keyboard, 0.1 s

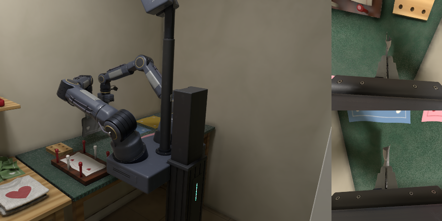R -387 471 1620, 1 100 1, 84 0 -54, 2. L -472 470 1487, 0 100 -1, -84 1 55, 2. Base. Camera 680, 1 27 96, 100 -4 0

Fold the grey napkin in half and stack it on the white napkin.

R> r3 s4 q1 z2 L> d4 r3 s7 q2 x1
